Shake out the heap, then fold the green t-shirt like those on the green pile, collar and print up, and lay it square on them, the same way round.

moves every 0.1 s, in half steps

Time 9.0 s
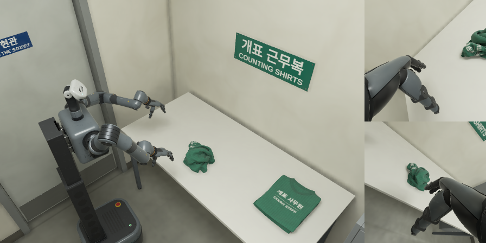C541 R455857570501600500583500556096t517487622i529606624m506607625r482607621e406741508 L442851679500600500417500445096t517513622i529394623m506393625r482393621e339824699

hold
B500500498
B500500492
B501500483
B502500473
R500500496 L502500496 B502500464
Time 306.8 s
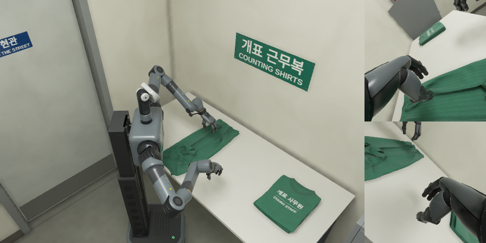C541 R536876552501600501564499577045t517516624i526577625m506578625r485578621e479813457 L537877658507600495417509556044t516483623i526423624m506422625r485423621e447779701

R509500405499526502500 L500498464502496504500e514502500
R507500401497526501500 L502500465504496505500
R506500398498524499500 L506498466504496505500
R506500395500524500500 L508498464504498505500
R504502394500524500500 L507500461503498507500
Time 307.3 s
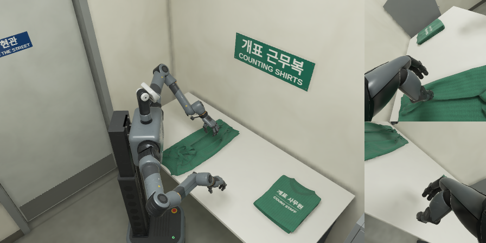C541 R537876525500600500580499560045t517516624i526577625m506578625r485578621e462798449 L538876649502600499416503554044t516483623i526423624m506422625r485423621e455775699

R503500403500522500500 L508500464501496506500e544480482
R501500416499518502500 L509500470501496503500e537484484
R501500438499514502500 L509500477502498501500
R500502457498510499500 L506500485
R500500476498506499500 L503498492499500502500
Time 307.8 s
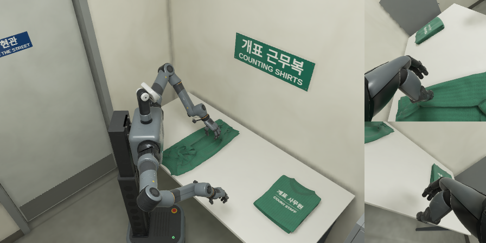C541 R538876507500600500587500549045t517516624i526577625m506578625r485578621e453786449 L540877642500600500414500552044t516483623i526423624m506422625r485423621e464772696

L501498498499500502500
hold
hold
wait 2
B500500502
B502500510
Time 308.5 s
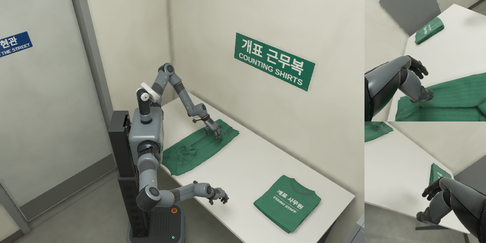C541 R538876507500600500587500549045t517516624i526577625m506578625r485578621e453785449 L540876642500600500414500552044t516483623i526423624m506422625r485423621e465771695

B503500523
L499502502 B505500537
R502500504 L499502504 B506500548
B508500557
R500500503 B509501564
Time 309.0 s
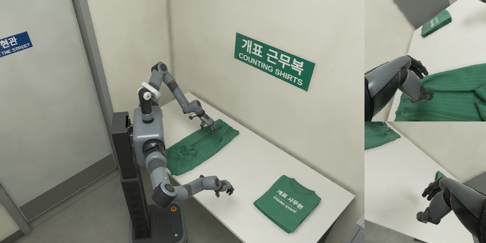C541 R547876521500600500581500558045t517516624i526577625m506578625r485578621e473785454 L534876655499600500409499541044t516483623i526423624m506422625r485423621e450771699

B510501571
R501500501 L499500501 B510501575
L499500501 B511501578
B511501579
B511501578
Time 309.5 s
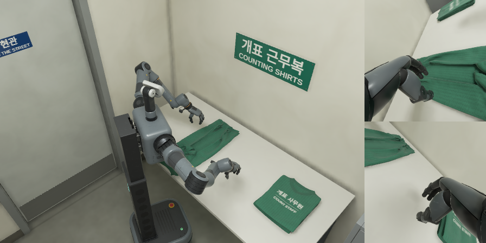C541 R565876560501600500560500580045t517516624i526577625m506578625r485578621e511785472 L512876684500600500401500513044t516483623i526423624m506422625r485423621e421771702

B511501575
B510501570
B509501563
B507501555
B506500544
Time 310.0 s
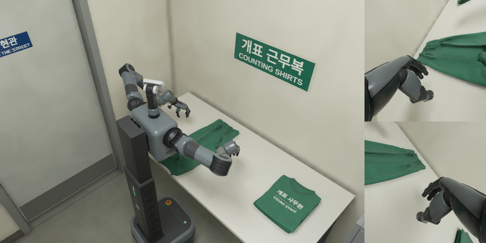C541 R569876593501600500540500592045t517516624i526577625m506578625r485578621e539785497 L489877701500600500401500489044t516483623i526423624m506422625r485423621e395771697

R499500496 L501498497 B505500533
B503500522
B501500511
L501500498
R499498496
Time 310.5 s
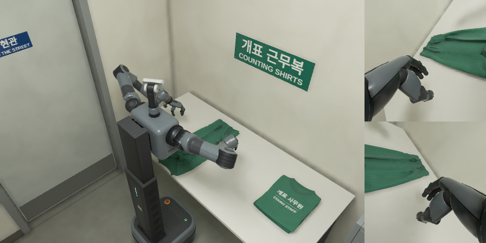C541 R569876605501600500531500595045t517516624i526577625m506578625r485578621e546785505 L480876706500600500402500480044t516483623i526423624m506422625r485423621e388771694

hold
R500500500
hold
hold
hold
E495500
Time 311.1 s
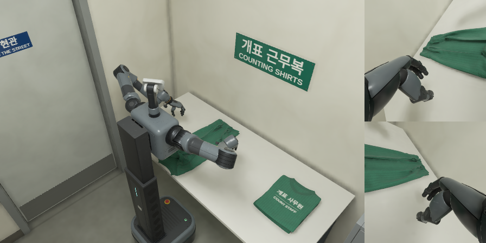C541 R569876605501600500532500595045t517516624i526577625m506578625r485578621e546785505 L480876706500600500402500480044t516483623i526423624m506422625r485423621e388771694

E474503
E442507
E411510
E392512
E394512
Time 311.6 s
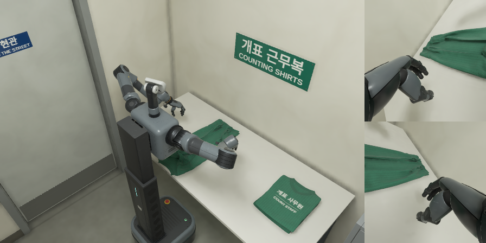C541 R569876605501600500532500595045t517516624i526577625m506578625r485578621e546785505 L480876706500600500402500480044t516483623i526423624m506422625r485423621e388771694

E415510
hold
hold
hold
hold
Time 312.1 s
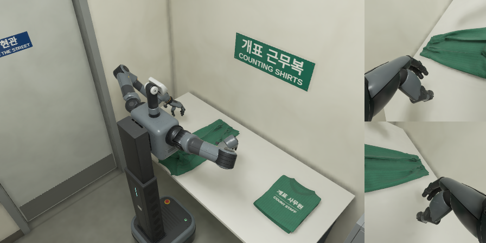C541 R569876605501600500532500595045t517516624i526577625m506578625r485578621e546785505 L480876706500600500402500480044t516483623i526423624m506422625r485423621e388771694

hold
hold
hold
R489500506500496500500
R477500514500492500500
R460500523500486500500
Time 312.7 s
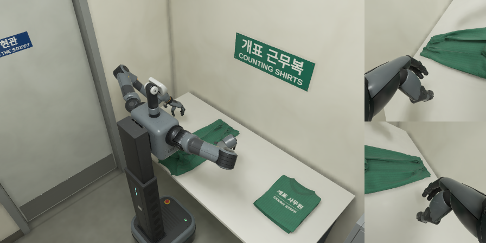C541 R566876607501600500528500596045t517516624i526577625m506578625r485578621e546786505 L480876706500600500402500480044t516483623i526423624m506422625r485423621e388771694

R449502530500482500500t500501500i500499500m500499500r500499500
R438504536500480500500
R431504541500476500500
R429506541500474500500t500501500m500499500
R428508538501474501500i500499500r500499500
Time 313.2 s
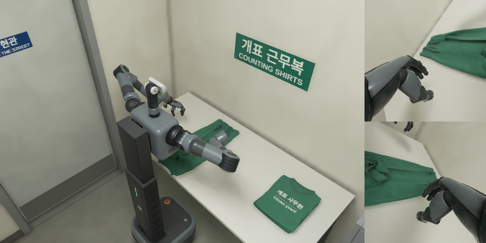C541 R548878617501600500507500600043t517517624i526576625m506576625r485577621e550796509 L480876706500600500402500480044t516483623i526423624m506422625r485423621e388771694

R428512535501474501500t500501500m500499500
R430512534500474500500r500499500
R430512534500474500500t500501500i500499500m500499500
R432514534499474501500r500499500
R432518531499476501500t500504500i500497500m500499500
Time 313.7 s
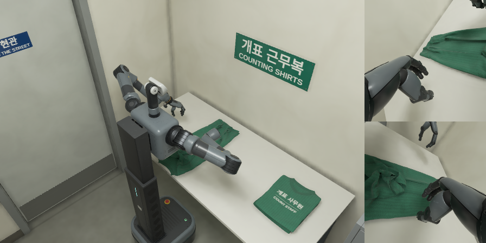C541 R530881626501600499483501598041t517518624i526575625m506575625r485575621e555810517 L480876706500600500402500480044t516483623i526423624m506422625r485423621e388771694

R432518531501476501500t500501500i500499500r500499500
R432518528501474501500t500501500m500499500
R432518528501474501500i500499500r500499500
R433520526500474500500i500499500m500499500
R433520526500474500500t500501500r500499500e507536555
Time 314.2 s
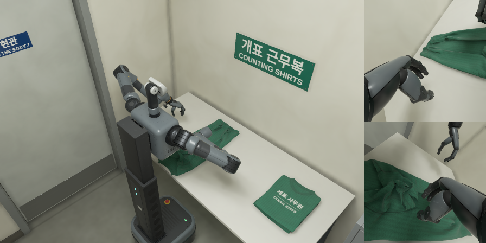C541 R513886633500600500462500593037t517520624i526573625m506574625r485574621e557823529 L480876706500600500402500480044t516483623i526423624m506422625r485423621e388771694

R435522525500476500500m500499500r500499500
R436522523501478501500
R436528521501486501500
R437534519
R441536515
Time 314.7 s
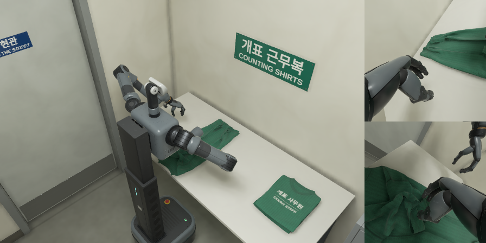C541 R495895639500600500448500585036t517520624i526573625m506573624r485574621e555835542 L480876706500600500402500480044t516483623i526423624m506422625r485423621e388771694

R451532513
R464528508
R476520506
R487510502
hold
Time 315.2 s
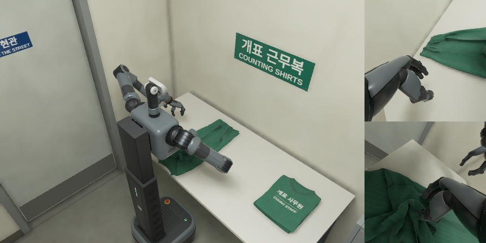C541 R488900641500600500448500586036t517520624i526573625m506573624r485574621e549843546 L480876706500600500402500480044t516483623i526423624m506422625r485423621e388771694

hold
hold
R500514500
R501528501
R501534501
R501532501
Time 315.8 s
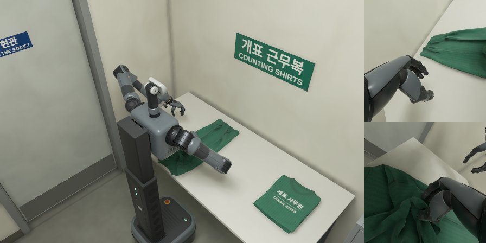C541 R488906641500600500448500586036t517520624i526573625m506573624r485574621e548845546 L480876706500600500402500480044t516483623i526423624m506422625r485423621e388771694

R501520499
hold
hold
R500500500t500503500i500497500m500497500r500497500
Rt500504499i500497499m500499499r501493500
Rt501512498i499493499m500497499
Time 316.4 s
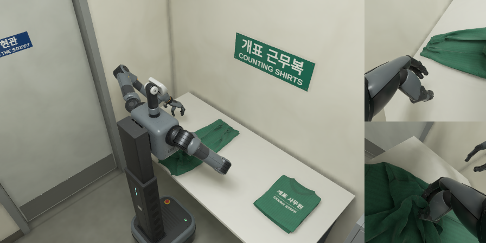C541 R488908641500600500448500586032t517522624i526571625m506571624r485571621e547846546 L480876706500600500402500480044t516483623i526423624m506422625r485423621e388771694

Rt501517496i499491498m500496499r500495500
Rt501516496i499491498m500495499
R500500500t501517495i499489497m500493499r500497500
Rt501514495i499490497m500493499r500497500
Rt501511496i499492498m500494499r500496500
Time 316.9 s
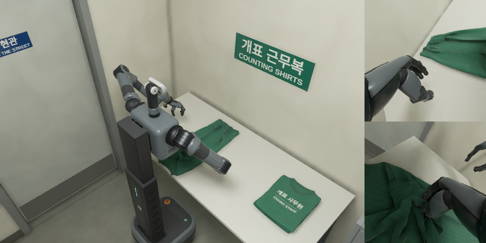C541 R488908641500600500448500586001t518544618i525558622m506563623r486564621e547846546 L480876706500600500402500480044t516483623i526423624m506422625r485423621e388771694

Rt501510496i499492498m500495499r500496500
Rt502511495i499490497m500495499r500496500
Rt502512495i499489496r500496500
Rt502513495i499488496m500496500r500496500
Rt502514494i499487496m500496499
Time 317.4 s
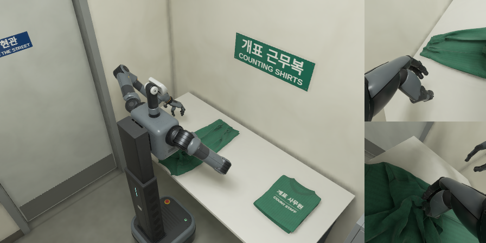C541 R488908641500600500448500586000t517545619i525558623m506558622r486558621e547846546 L480876706500600500402500480044t516483623i526423624m506422625r485423621e388771694

Rr500498500
Rt503515494i499486495m500495499r500498500
Rt503516493i499486495r500498500
Ri499485495r500498500
Rt503517492i499484494m500494498r500498500
Rr500498500
Ri499484493m500494497r500498500
Rt503518491
Rm500494497
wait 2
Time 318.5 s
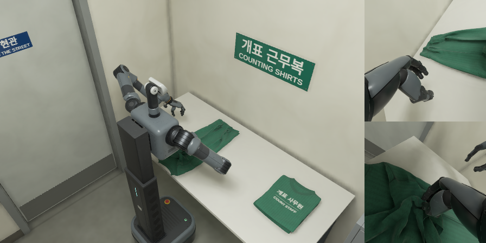C541 R488908641500600500448500586000t517545620i524557624m506556623r487553621e547846546 L480876706500600500402500480044t516483623i526423624m506422625r485423621e388771694

R500494500
R503484500
R504476501
R506468500
R510464498
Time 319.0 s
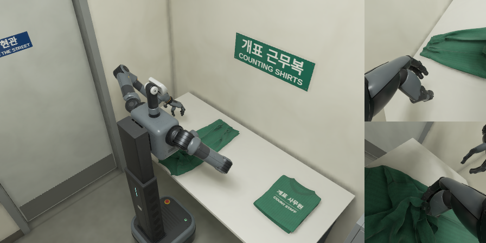C541 R489902641500600500448500586000t517545620i524557624m506556623r487553621e549844546 L480876706500600500402500480044t516483623i526423624m506422625r485423621e388771694

R512460495
R514462494
R517464493
R522468490497500500500
R525470487
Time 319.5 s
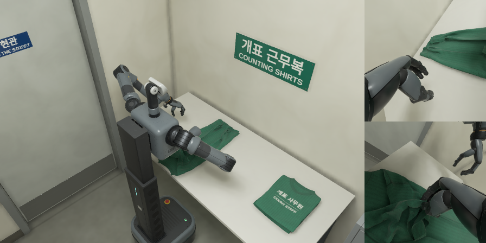C541 R494892639500600499448501586000t517545620i524557624m506556623r487553621e553837544 L480876706500600500402500480044t516483623i526423624m506422625r485423621e388771694

R526474486
R523478486
R519484488
R514490491500500500500
R507494495
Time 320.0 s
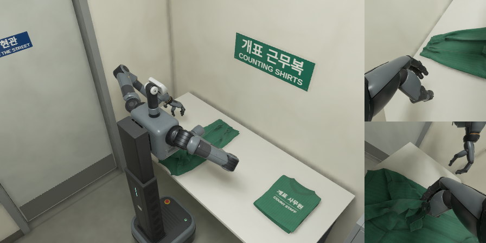C541 R499888636500600500448500586000t517545620i524557624m506556623r487553621e556831539 L480876706500600500402500480044t516483623i526423624m506422625r485423621e388771694

hold
hold
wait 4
R500502506500502500500
R502502513500504500500
R504504520500508500500
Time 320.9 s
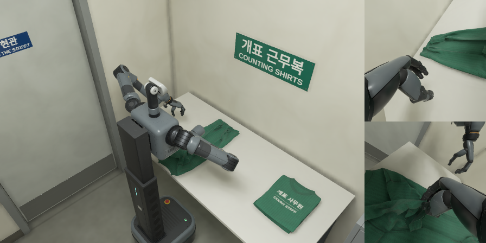C541 R499888637500600499450500586000t517545620i524557624m506556623r487553621e556831540 L480876706500600500402500480044t516483623i526423624m506422625r485423621e388771694

R504504525500510500500
R502506531500512500500
R503506535501514499500
R503508532501514499500
R503506530501512501500
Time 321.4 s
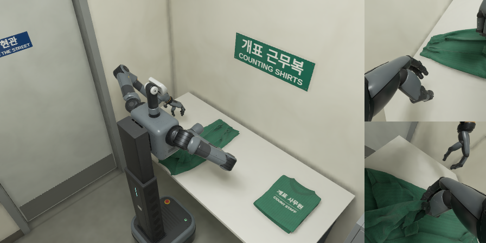C541 R500889644500600500458500591000t517545620i524557624m506556623r487553621e554837545 L480876706500600500402500480044t516483623i526423624m506422625r485423621e388771694

R503504521501508501500
R501502514501506499500
R499500507
hold
hold
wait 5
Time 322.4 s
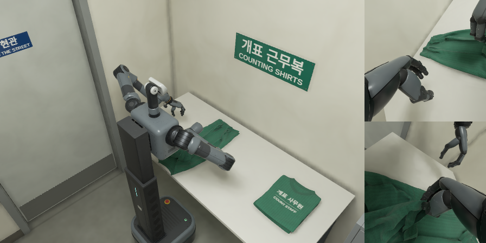C541 R500890649500600501464500593000t517545620i524557624m506556623r487553621e553839548 L480876706500600500402500480044t516483623i526423624m506422625r485423621e388771694

hold
R498502493
R495504485e504494490
R489504477499498501500e502494486
R487506472
R483510471500496500500
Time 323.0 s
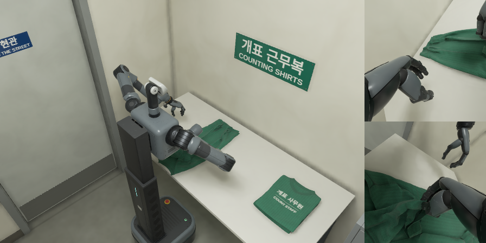C541 R499891645500600500463500593000t517545620i524557624m506556623r487553621e553838545 L480876706500600500402500480044t516483623i526423624m506422625r485423621e388771694

R480512477500496500500
R482514487
R484518497
R481522507
R475522516500498500500
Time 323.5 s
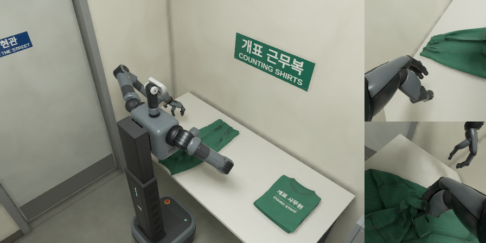C541 R493896642500600500461500592000t517545620i524557624m506556623r487553621e550842543 L480876706500600500402500480044t516483623i526423624m506422625r485423621e388771694

R474522523
R474524523
R478526518506500503500
R482528514513500506500
R487526512516502506500
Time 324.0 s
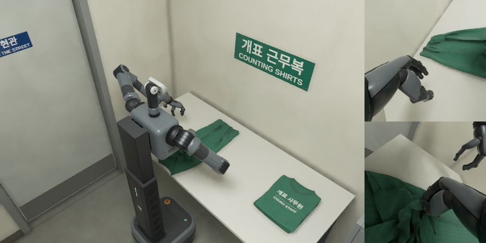C541 R487903647498600504461496592000t517545620i524557624m506556623r487553621e545848547 L480876706500600500402500480044t516483623i526423624m506422625r485423621e388771694

R489524509514502505500
R492518506510500504500
R496514504507500504500
hold
hold
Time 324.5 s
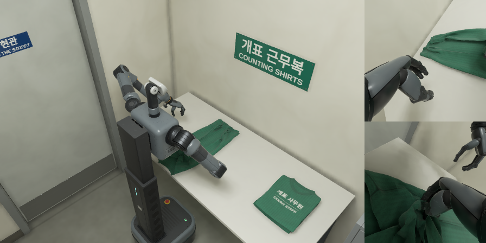C541 R485907649494599512461487591000t517545620i524557624m506556623r487553621e541852544 L480876706500600500402500480044t516483623i526423624m506422625r485423621e388771694

R500500500
hold
hold
R497500503t503518492
R497500506t502511496i499489496m500496499r500502500
R497498506t501495501i500500499m500504500r499507500
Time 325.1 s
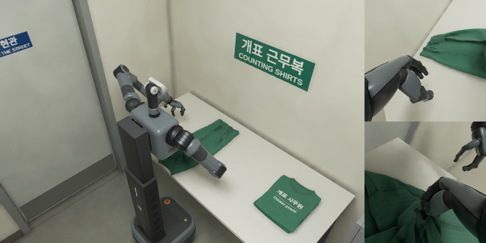C541 R485907650494599512461486591000t517545620i524557624m506556624r487553621e541852545 L480876706500600500402500480044t516483623i526423624m506422625r485423621e388771694

R497498506t500489503i500503500m500504501r499507500
R497500506t500482503i501509500m500510501r499507499
R497500506t500487503i501506501m500504501r500505500
R497500506t500489501i501508500m500507500r499509500
R497500506t500492500i501507500m500507500r499510500
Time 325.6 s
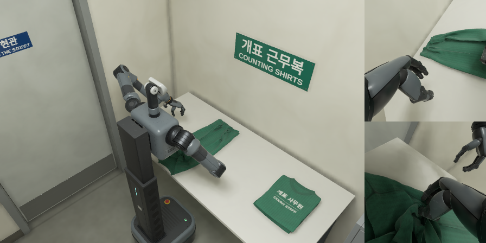C541 R484907651494599512461486591023t517527624i525566624m506566624r486565621e540853546 L480876706500600500402500480044t516483623i526423624m506422625r485423621e388771694

hold
hold
R500500500
hold
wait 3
R497486503
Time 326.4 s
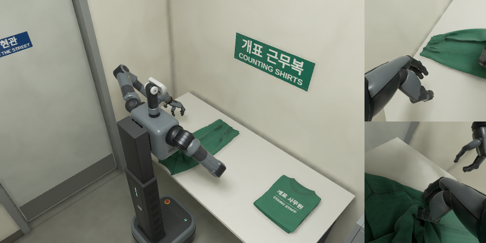C541 R484907652494599512461487591032t517522623i526571624m506571625r485571621e540853547 L480876706500600500402500480044t516483623i526423624m506422625r485423621e388771694

R495468509
R496454510
R502446507
R517448493494498497500
R534452480491494495500
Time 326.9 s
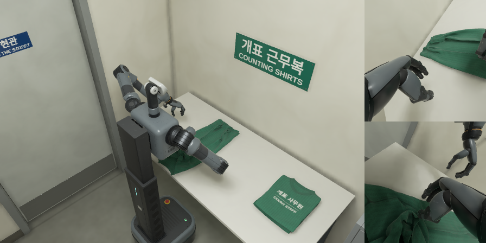C541 R485895653495599511461488591032t517522623i526571624m506571625r485571621e544849549 L480876706500600500402500480044t516483623i526423624m506422625r485423621e388771694

R556460461487494494500e557434484
R571468445487494494500
R573478439488494495500
R570486439491494495500
R568492442494496497500
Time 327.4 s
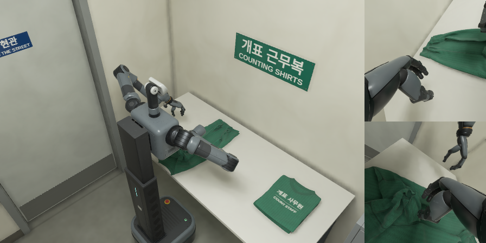C541 R504887637500600501455499589032t517522623i526571624m506571625r485571621e556831539 L480876706500600500402500480044t516483623i526423624m506422625r485423621e388771694

R565496443497496500500
R563498444500496500500
R563498444500496500500
R563498441500494500500
R563498441
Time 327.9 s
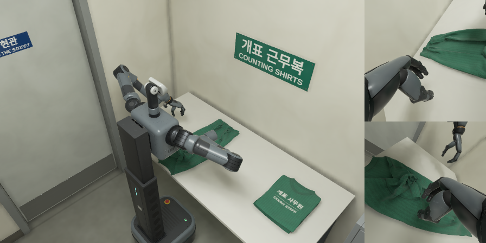C541 R521887622500600501452499587032t517522623i526571624m506571625r485571621e557811522 L480876706500600500402500480044t516483623i526423624m506422625r485423621e388771694

R563500441497496500500
R562500440497496500500
R558500444500496500500
R550500450500496500500
R539500462
